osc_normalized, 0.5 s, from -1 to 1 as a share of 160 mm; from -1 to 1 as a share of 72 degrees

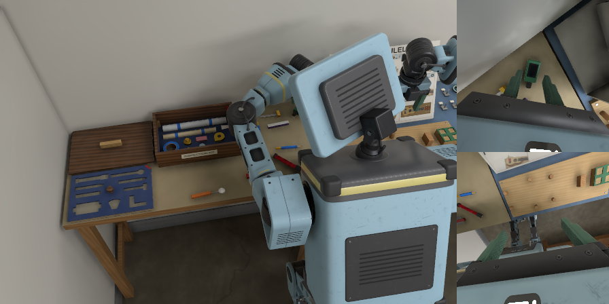R 322 -174 272, 0 0 -100, 0 -100 0, 110. L 613 37 47, 10 -10 -99, -72 -70 0, 42. Base. Camera -473 448 1183, 62 -7 -79, -14 -99 -3

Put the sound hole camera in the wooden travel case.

[0.000, 0.000, 0.000, 0.000, 0.000, 0.000, -1.00, 0.019, 0.002, -0.089, 0.000, 0.000, 0.000, 0.24, 0.000, 0.000, 0.000]
